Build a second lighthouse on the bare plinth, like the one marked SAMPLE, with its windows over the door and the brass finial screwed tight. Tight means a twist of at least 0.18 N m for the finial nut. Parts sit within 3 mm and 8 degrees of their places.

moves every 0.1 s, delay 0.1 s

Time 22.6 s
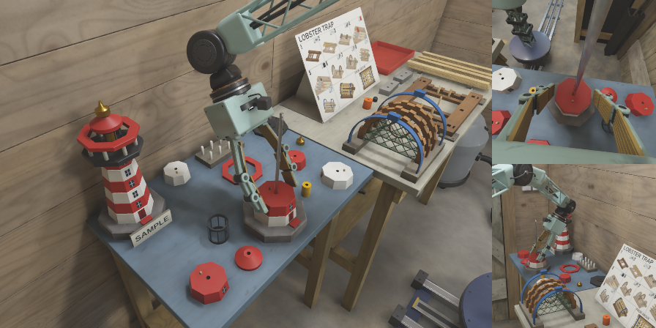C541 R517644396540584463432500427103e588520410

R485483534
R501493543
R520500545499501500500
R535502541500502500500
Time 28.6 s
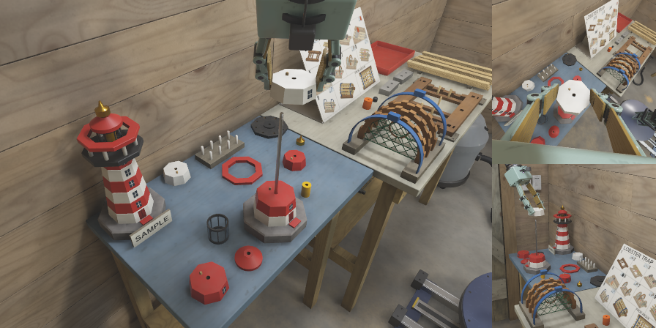C541 R522575397505583555600499493083e622454368

R491512493
R498509498499497501500
hold
hold
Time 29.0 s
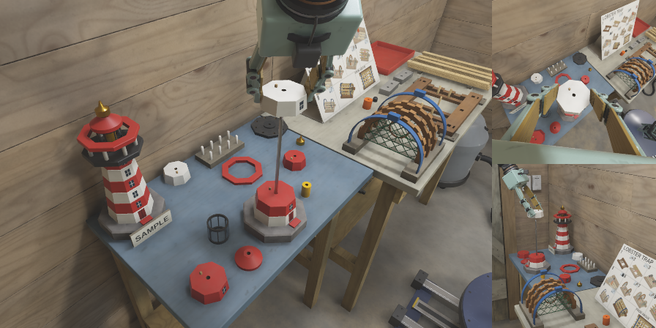C541 R518579395498583556600500504083e623454365

hold
hold
R500508500
R500515500
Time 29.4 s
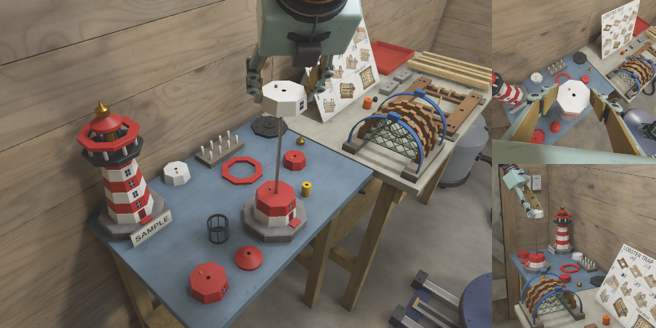C541 R518580395498583555600500504083e623454365

R499516500
R500509500
R500503499
R500502500
